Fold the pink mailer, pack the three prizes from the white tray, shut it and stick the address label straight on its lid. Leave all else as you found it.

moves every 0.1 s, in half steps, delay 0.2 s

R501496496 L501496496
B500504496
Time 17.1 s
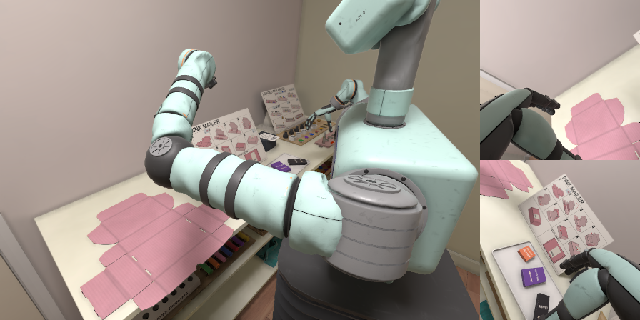C528 R588595501500600500407500536081t513490603i518589604m503590605e644592445 L453562418500600500593500464080t513510603i518411604m503411605e471549341

B501515487
B503529475
B505541463
R494488484 B506551455
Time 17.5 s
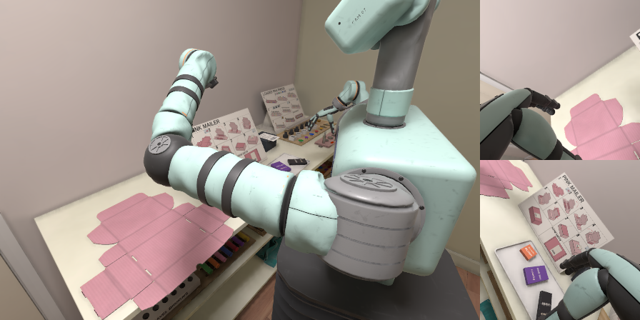C528 R591596498500600499408500539081t513490603i518589604m503590605e644592441 L453562419500600499592500461080t513510603i518411604m503411605e470549340

B507557450
B507558448
B507555450
B506549456
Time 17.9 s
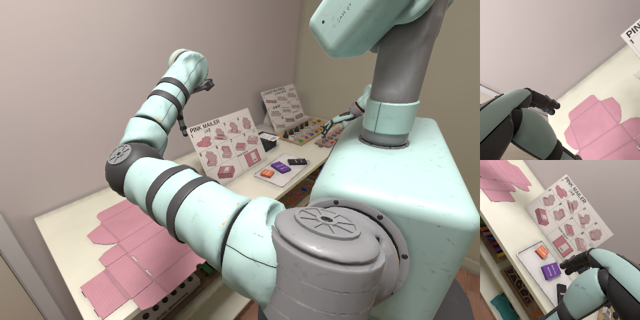C528 R599594471500600500414500551081t513490603i518589604m503590605e645592413 L451562412500600500586500449080t513510603i518411604m503411605e458549334

B504539465
B503526476
B501513489
hold
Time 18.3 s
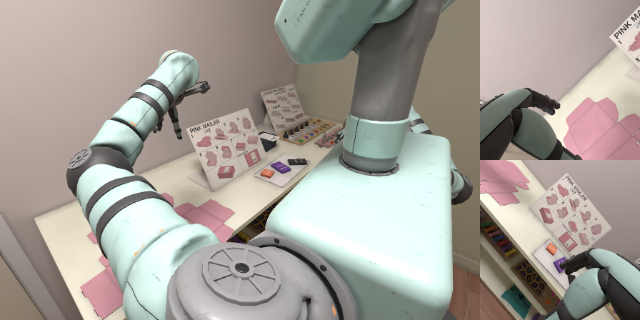C528 R603594450500600500421500561081t513490603i518589604m503590605e641592383 L449562409500600500579500439080t513510603i518411604m503411605e447549331

L510498507
hold
hold
hold
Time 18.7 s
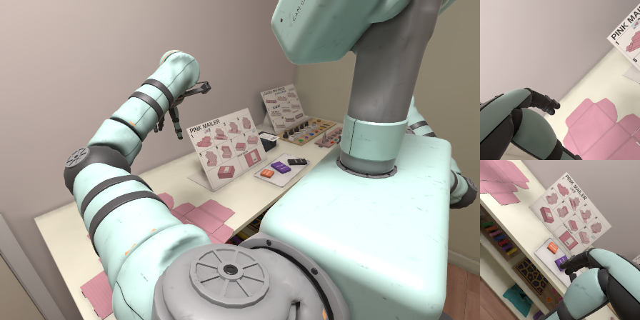C528 R604595449500600499422500562081t513490603i518589604m503590605e640592379 L450562410500600500578500438080t513510603i518411604m503411605e445549331

hold
hold
hold
hold
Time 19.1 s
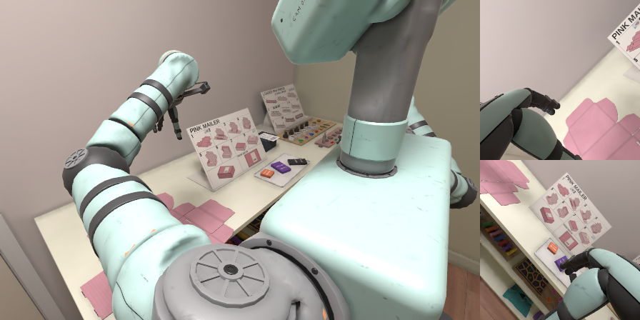C528 R603594448500600500422500562081t513490603i518589604m503590605e640592379 L449562409500600500578500438080t513510603i518411604m503411605e444549330

hold
R497496497502498501500
R485496500506492502500
R468496503509482505500e498500508
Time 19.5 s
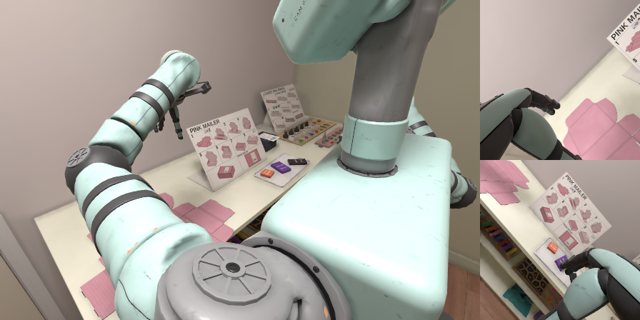C528 R604595449500600499422500562081t513490603i518589604m503590605e640592379 L450562410500600500578500438080t513510603i518411604m503411605e445549331

R452494509514472508500e498496512
R434492512521462513500e497500516
R414490510528456517500e494502521
R396482507532450524500e491504524
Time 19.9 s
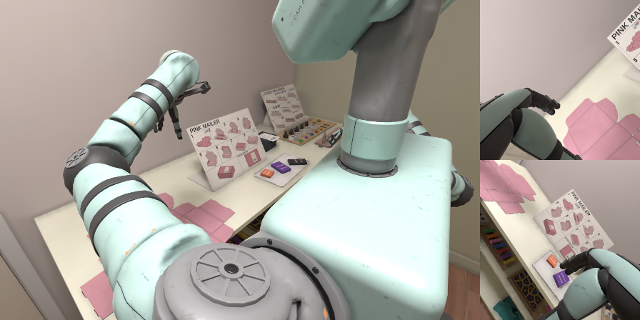C528 R595594451495600508413492548081t513490603i518589604m503590605e640592381 L449562410500600500578500438080t513510603i518411604m503411605e445549330

R381472500536448534500e488502528
R369464492537450544500e488502528
R365452485537454553500e486504531
R366442479534464560500e484504533
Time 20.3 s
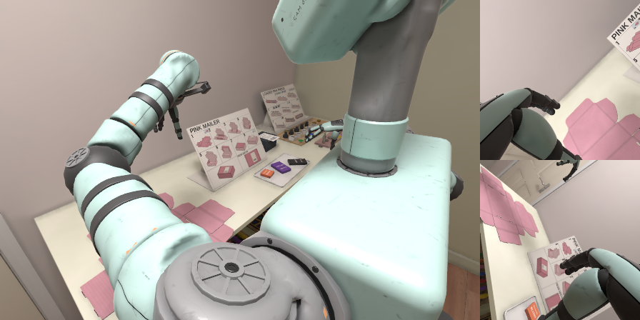C528 R570590453469592525406466508081t513490603i518589604m503590605e638592386 L449562410500600500578500438080t513510603i518411604m503411605e445549330

R373434479527474564500e483502535
R386432483518488566500e481500536
R402440494506502562500e479502535
R416458508492516554500e477502537
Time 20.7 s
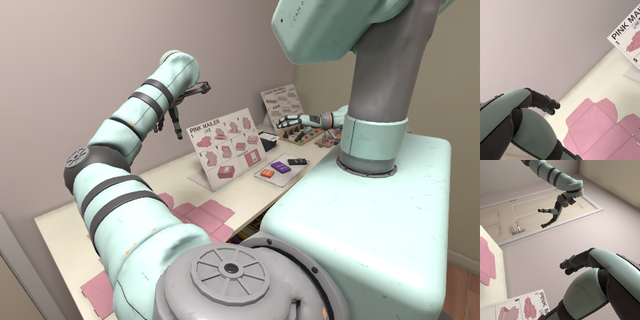C528 R540577449427561530432431476081t513490603i518589604m503590605e635591394 L449562410500600500578500438080t513510603i518411604m503411605e445549330

R429486523480530538500e477500535
R438524532471538519500e477498535
R447564532463540497500e477498535
R449598518459536477500e472498538
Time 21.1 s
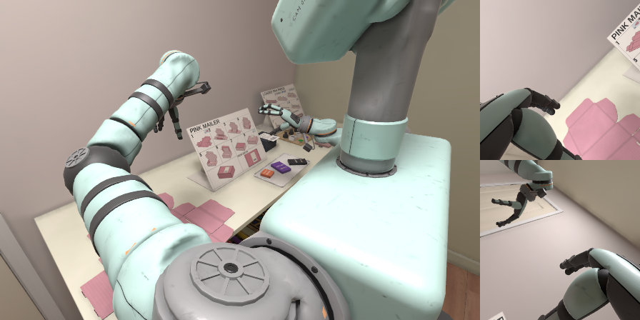C528 R522571453416537539456411491081t513490603i518589604m503590605e631590402 L449562410500600500578500438080t513510603i518411604m503411605e445549330

R446620492457526462500e465502540
R439624461460510453500e451506546
R424610425463490449500e436510554
R411580398469472455500e420510558
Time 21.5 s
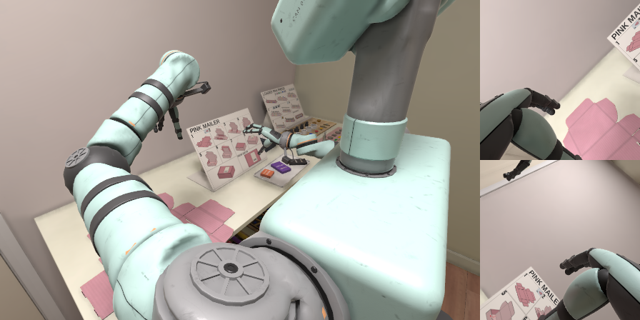C528 R511595456435564541442423529081t513490603i518589604m503590605e624591410 L449562410500600500578500438080t513510603i518411604m503411605e445549330

R410550388477462464500e414506556
R422528389484458470500e416498552
R438516394489458474500e421492547
R454510403495458475500e427486541
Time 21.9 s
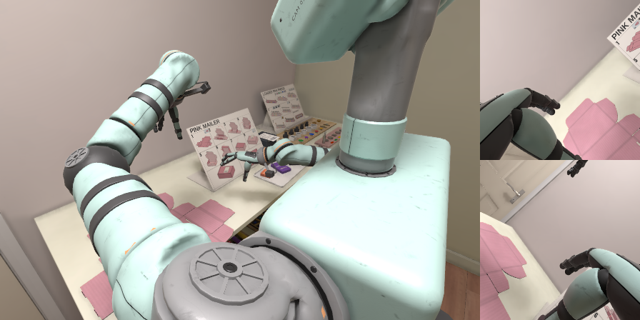C528 R493612434453587515417451526081t513490603i518589604m503590605e608594421 L449562410500600500578500438080t513510603i518411604m503411605e445549330

R469506416498462479500e438484532
R479504429499468483500e449484524
R487502444500474485500e459486519
R493500460499480489500e469490514
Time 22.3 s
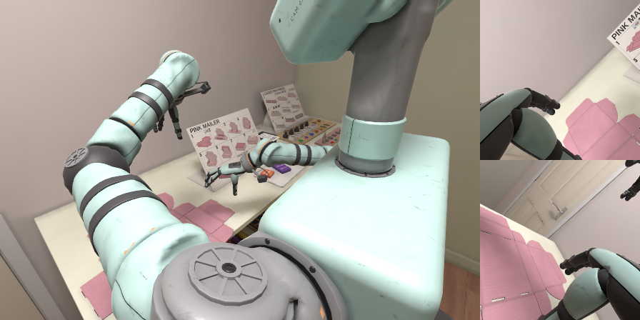C528 R484616414468595501405468502081t513490603i518589604m503590605e592593429 L449562410500600500578500438080t513510603i518411604m503411605e445549330

R497498476500488494500
hold
R499496496500498500500
hold
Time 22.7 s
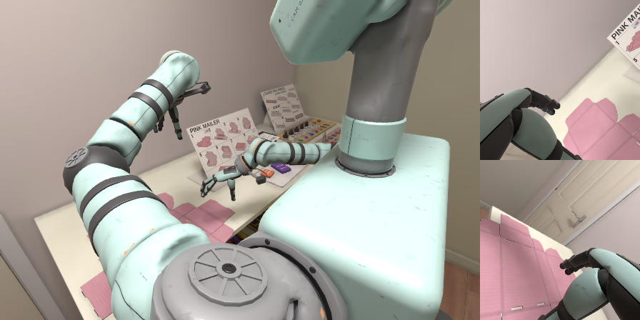C528 R483617407474597498404474490081t513490603i518589604m503590605e586591432 L449562410500600500578500438080t513510603i518411604m503411605e445549330

hold
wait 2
R500494494
R500492494
hold
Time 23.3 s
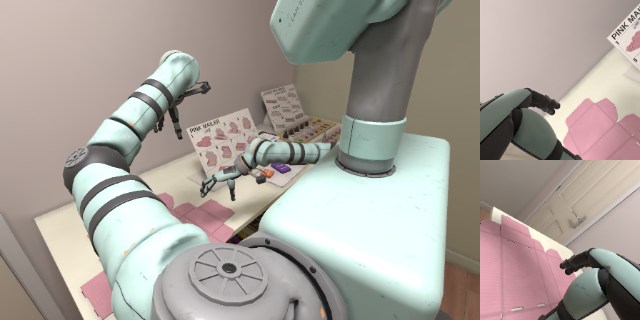C528 R483616407474597497404474489081t513490603i518589604m503590605e586591432 L449562410500600500578500438080t513510603i518411604m503411605e445549330

hold
L489524482500516500500
L474552467500532500500
L461572455500542500500
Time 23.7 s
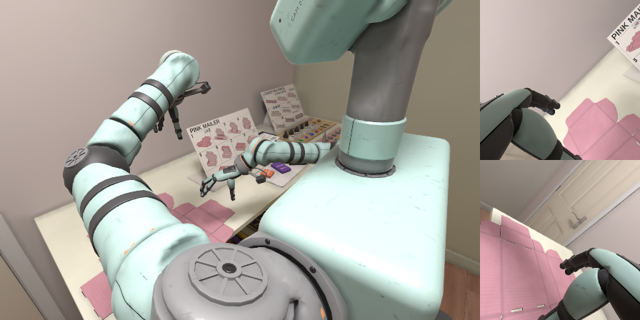C528 R483616406474597497404474489081t513490603i518589604m503590605e585591432 L449562410500600500578500438080t513510603i518411604m503411605e445549330

L457584450500548500500
L455588447501550498500
L457588450500552500500
L459588450500552500500
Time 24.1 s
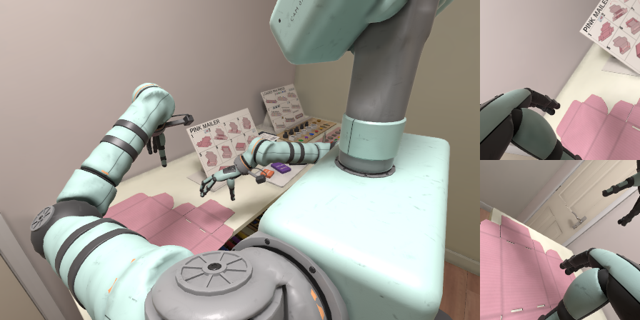C528 R482616406474597497404474489081t513490603i518589604m503590605e585591432 L442578402500600500556500417080t513510603i518411604m503411605e436566318

L459588450500552500500
L459588450500552500500e506564437
L459586450500552500500
L463574458500544500500
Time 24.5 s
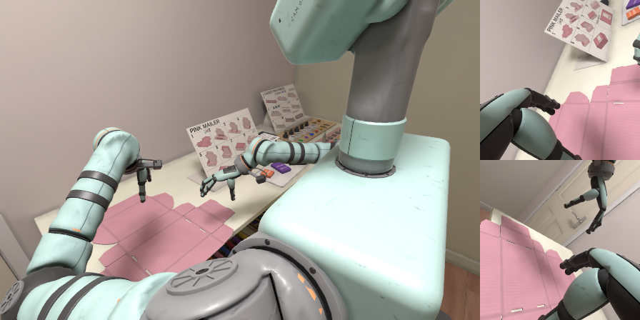C528 R483616406474597497404474489081t513490603i518589604m503590605e585591432 L431600390500600500515500401080t513510603i518411604m503411605e433583300

L472556469499534502500
L487528481499518502500
L498506493
hold
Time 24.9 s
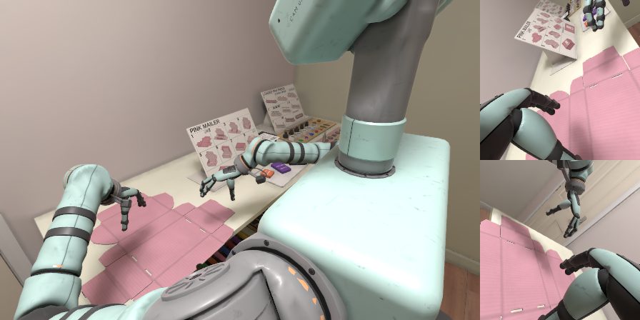C528 R482616406474597497404474489081t513490603i518589604m503590605e585591432 L424616382500600500486500401080t513510603i518411604m503411605e434592291

hold
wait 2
L501496496
L501494496
hold
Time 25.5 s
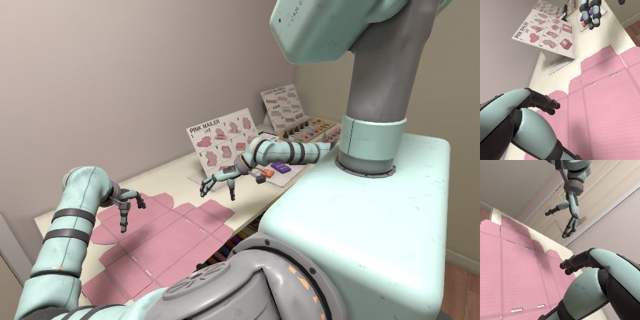C528 R483616406474597497404474489081t513490603i518589604m503590605e585591432 L424616382500600500485500401080t513510603i518411604m503411605e434592291

hold
hold
R501502498 L501502498
R501516498e497502510 L501514498e488504497
R501532498e497512518 L501532498e478514491
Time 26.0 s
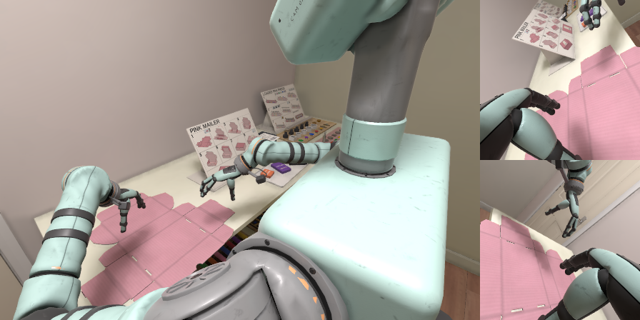C528 R483616406474597497404474489081t513490603i518589604m503590605e585591432 L424616381500600500485500401080t513510603i518411604m503411605e434592291

R501544498498500499500e495526517 L501546498e475528493
R498550499e496534513 L501552498499502498500e479532494
R501548498e497534512 L501548498e480532496
R503540497e495534511 L501540498e482532497
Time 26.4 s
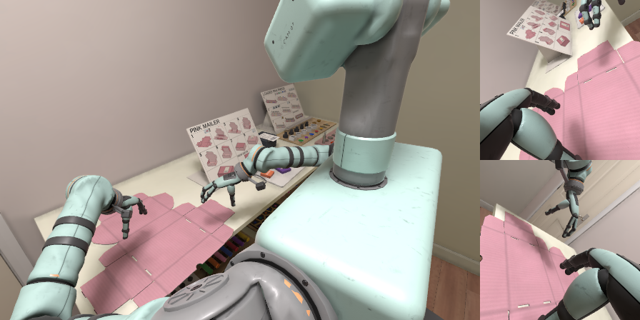C528 R483623406475597497404474490081t513490603i518589604m503590605e585594434 L424623381500600500486500401080t513510603i518411604m503411605e431595289

R503534497e495534511 L501534496e482532497
R501534498e492532512 L503532497e480530496
R501534498e494532515 L501534498e478528496
R502526499e493528517 L501524498502500501500e476522497
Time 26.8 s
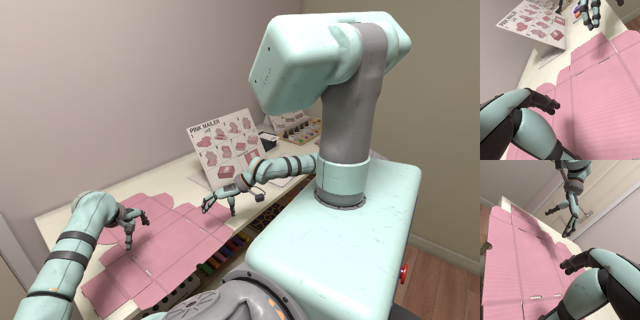C528 R483634406475597496404474490081t513490603i518589604m503590605e585602437 L424633381501600499485499401080t513510603i518411604m503411605e427603288

R501510498502500501500e494514515 Le478508498
R501498498
R503494497 L503494497
hold
